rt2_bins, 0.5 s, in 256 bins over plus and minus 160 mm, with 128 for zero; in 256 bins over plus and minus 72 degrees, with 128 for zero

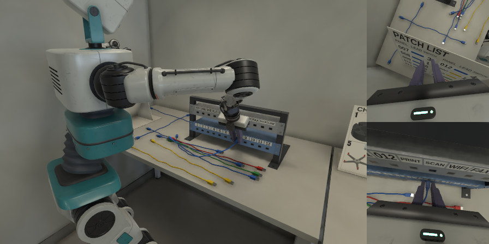R 617 -208 80, 48 13 -87, 26 -97 0, 20. L 414 525 269, 24 -24 -94, -70 -71 0, 23. Base. Camera -152 -754 530, 58 73 -36, 78 -62 0

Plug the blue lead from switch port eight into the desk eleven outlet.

0 106 144 159 128 128 132 215 128 128 128 128 128 128 208 128 128 128
